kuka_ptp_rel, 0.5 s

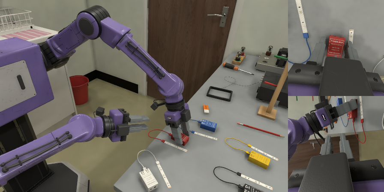R joints 75 9 93 87 21 26 -59, 544 235 111, 46 85 -26, 6 -32 -94, 20. L joints 129 4 -11 78 31 -38 -22, 653 337 23, 34 -4 -94, -10 -100 0, 46. Torso joints 596. Camera 840 -197 558, -47 69 -54, 82 57 1

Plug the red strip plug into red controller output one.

L: PTP_REL {A1 -0.18, A2 -0.11, A3 -0.04, A4 -0.19, A5 0.01, A6 -0.04, A7 0.40}
L: GRIP(5.7)
